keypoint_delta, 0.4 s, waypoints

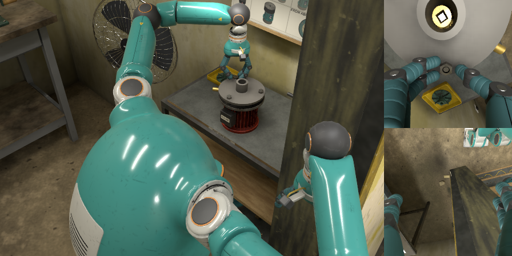R 218 723 508, 0 100 0, -53 0 85, 126, tips 0 -75 146, 12 74 147, -12 74 147. L 132 846 1237, -1 100 0, -99 -1 -13, 20, tips 0 19 145, 12 -18 147, -12 -19 146. Base. Camera 1024, -2 66 75, 100 3 0

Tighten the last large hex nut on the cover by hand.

L501489501513501469486500531t500501500i500499500m500501500 B500500500
